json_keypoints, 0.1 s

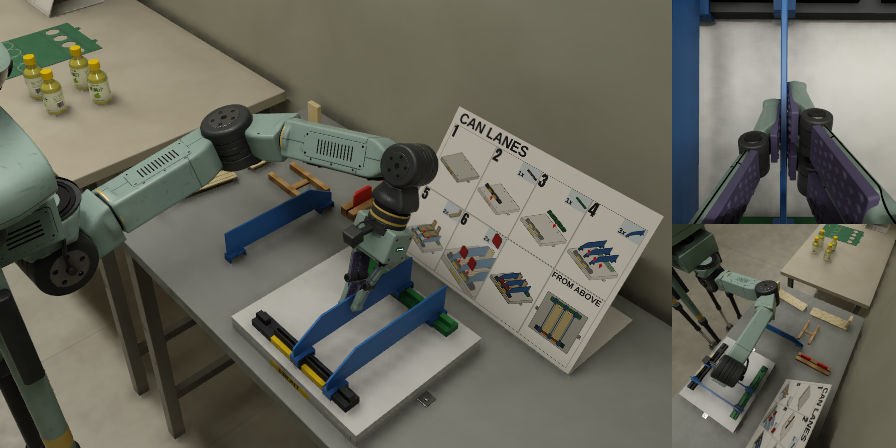R 569 -358 99, -44 0 -90, 0 100 0, 3. Base. Camera -15 -959 966, 51 57 -64, 75 -66 1
{"arm": {"points": [620.9, -358.0, 207.2, 568.5, -369.7, 99.2, 568.5, -346.7, 99.2]}, "base": [0.0, 0.0, 0.000]}

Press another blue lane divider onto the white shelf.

{"arm": {"points": [621.2, -358.2, 207.1, 568.7, -368.3, 99.2, 568.6, -348.3, 99.2]}, "base": [0.1, 0.0, 0.000]}
